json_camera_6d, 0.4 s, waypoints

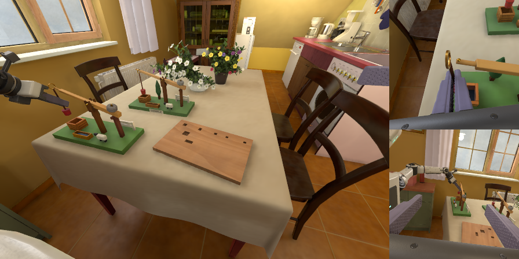R 225 -38 156, -92 -17 35, 38 -55 74, 128. L -552 -110 621, 8 14 99, 99 7 -9, 4. Base. Camera 419, 0 -80 -60
{"right": {"position": [0.225, -0.038, 0.156], "rotation": [-0.062, -0.818, -0.572, 0.384, -0.549, 0.743], "gripper": 0.128}, "left": {"position": [-0.552, -0.110, 0.621], "rotation": [0.083, -0.988, 0.134, 0.994, 0.071, -0.089], "gripper": 0.004}, "base": [0.000, 0.000, 0.000]}

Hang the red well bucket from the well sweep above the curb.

{"right": {"position": [0.225, -0.038, 0.156], "rotation": [-0.063, -0.817, -0.573, 0.384, -0.550, 0.742], "gripper": 0.128}, "left": {"position": [-0.538, -0.104, 0.620], "rotation": [0.083, -0.988, 0.134, 0.993, 0.071, -0.089], "gripper": 0.000}, "base": [0.000, 0.000, 0.000]}
